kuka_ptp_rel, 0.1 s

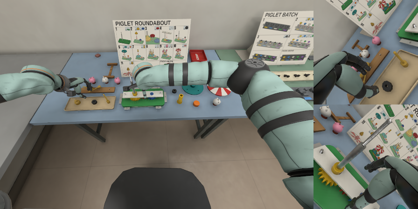R joints 95 24 -83 88 73 -87 111, 547 72 79, 0 1 -100, 99 13 0, 81, tips 13 -11 103, 19 85 106, 5 89 105. L joints 61 94 -65 116 75 -48 60, 511 352 92, 0 0 -100, -99 13 0, 35, tips 13 -15 104, 20 -63 105, 5 -64 105. Torso joints 193. Base. Head 1 46. Camera 170 3 519, 54 1 -84, 2 -100 0

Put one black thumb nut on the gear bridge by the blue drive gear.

R: PTP_REL {A1 -0.31, A2 1.37, A3 0.20, A4 0.87, A5 -0.22, A6 0.86, A7 -1.49}
R: GRIP(80.4)
R: SET_thumb({thumb_x -0.2, thumb_y 1.3, thumb_z 0.5})
R: SET_index({index_x 0.3, index_y -1.8, index_z 1.0})
L: PTP_REL {A1 0.03, A2 -0.04, A3 0.00, A4 0.00, A5 -0.01, A6 -0.07, A7 0.05}
L: GRIP(35.6)
